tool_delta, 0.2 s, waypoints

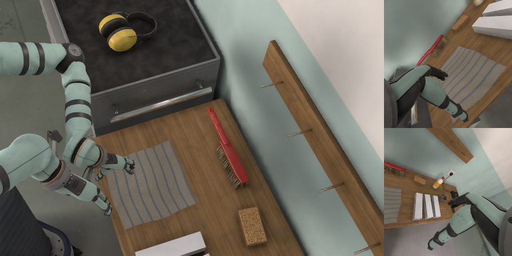R -161 1030 391, 0 100 0, 92 0 -38, 81, tips 13 -10 103, 18 89 104, 3 90 105. L -137 1315 584, -10 100 -1, -94 -10 -32, 81, tips 13 10 103, 18 -89 104, 3 -89 105. Camera 2244, 6 87 50, 100 -7 0

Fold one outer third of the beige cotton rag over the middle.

R500500500 L512506507509502495500t500500500
